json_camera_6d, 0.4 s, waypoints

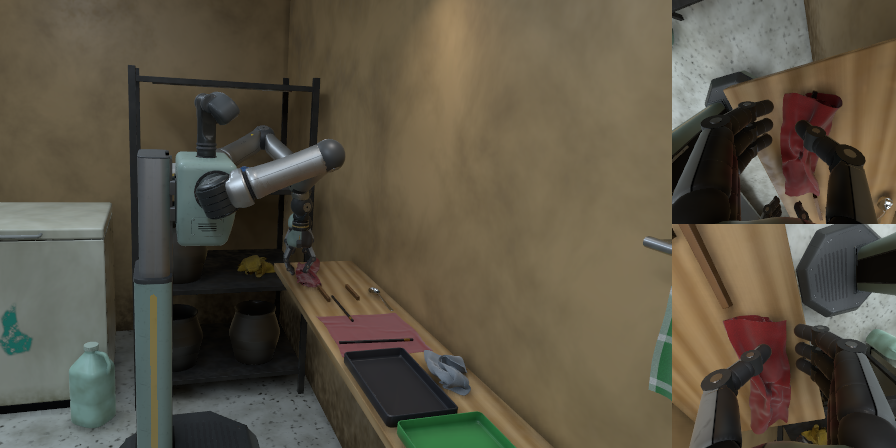R -135 161 2052, -6 97 23, -99 -4 -11, 27, tips 0 -24 145, 23 20 147, 0 21 147, -23 21 147. L -148 99 2259, -6 97 22, 100 7 -3, 25, tips 0 22 145, 23 -21 146, 0 -20 146, -23 -21 146. Base. Camera 691, 6 -97 -23
{"right": {"position": [-0.135, 0.161, 2.052], "rotation": [0.101, 0.233, -0.967, -0.993, -0.036, -0.112], "gripper": 0.027, "thumb": [0.000, -0.024, 0.145], "index": [0.023, 0.020, 0.147], "middle": [0.000, 0.021, 0.147], "ring": [-0.023, 0.021, 0.147]}, "left": {"position": [-0.148, 0.099, 2.259], "rotation": [0.044, -0.219, 0.975, 0.997, 0.065, -0.031], "gripper": 0.025, "thumb": [0.000, 0.022, 0.145], "index": [0.023, -0.021, 0.146], "middle": [0.000, -0.020, 0.146], "ring": [-0.023, -0.021, 0.146]}, "base": [0.000, 0.000, 0.000]}

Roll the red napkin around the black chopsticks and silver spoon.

{"right": {"position": [-0.130, 0.171, 2.057], "rotation": [0.101, 0.252, -0.962, -0.995, 0.050, -0.091], "gripper": 0.030, "thumb": [0.000, -0.026, 0.145], "index": [0.023, 0.023, 0.147], "middle": [0.000, 0.024, 0.147], "ring": [-0.023, 0.024, 0.147]}, "left": {"position": [-0.146, 0.121, 2.263], "rotation": [0.044, -0.219, 0.975, 0.997, 0.065, -0.030], "gripper": 0.022, "thumb": [0.000, 0.021, 0.145], "index": [0.023, -0.020, 0.146], "middle": [0.000, -0.020, 0.146], "ring": [-0.023, -0.020, 0.146]}, "base": [0.000, 0.000, 0.000]}
